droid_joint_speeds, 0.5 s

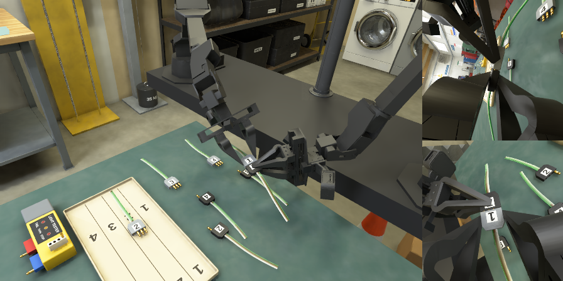R joints 54 43 65 39 41 149, 370 105 101, 0 70 -72, 89 -33 -32, 32. L joints 52 19 140 16 -55 87, 375 142 95, 76 -60 -25, -23 11 -97, 9. Camera 790 403 518, -57 -57 -59, -71 70 2

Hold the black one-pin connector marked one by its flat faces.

[-0.08, 0.00, 0.05, -0.05, 0.08, -0.01, 0.67, -0.28, 0.01, 0.02, 0.17, -0.01, 0.00, 1.00]
